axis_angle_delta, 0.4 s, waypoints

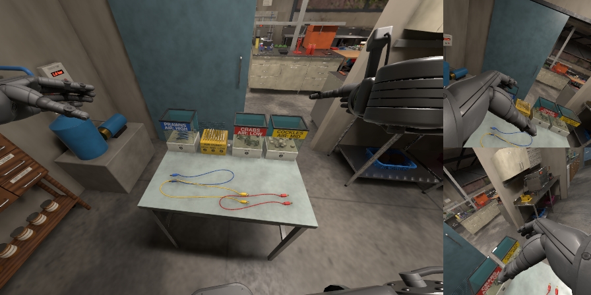R 445 -319 530, 87 16 -47, 13 -99 -10, 81, tips 13 -10 103, 18 89 104, 3 90 105, -11 90 102, -24 88 86. L 423 207 560, 31 -84 -45, -95 -31 -7, 81, tips 13 10 103, 18 -89 104, 3 -89 105, -11 -90 102, -24 -88 86. Base. Camera 134 -10 684, 72 -10 -68, -13 -99 0

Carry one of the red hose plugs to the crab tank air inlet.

right position: -0.1 0.4 0.1; rotation: -0.96 -0.23 -0.14 0.1
left position: -0.2 0.4 0.0; rotation: -1.00 -0.06 -0.06 0.1
base: 0.4 -1.0 -0.6
